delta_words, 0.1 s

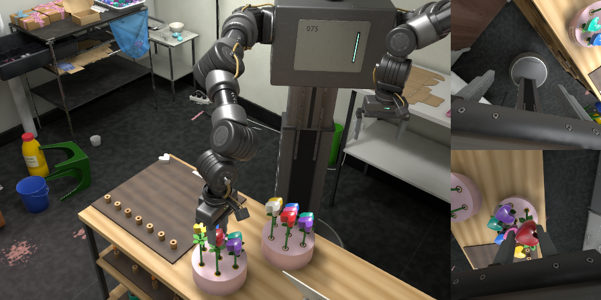R -17 823 746, 0 100 0, -56 0 -83, 37. L 442 723 1035, 0 100 0, -100 0 7, 110. Camera 1043, 0 60 80, 100 0 0

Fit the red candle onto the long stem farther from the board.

R down 3 tipaway 0 close 6 L right 0 tipaway 0
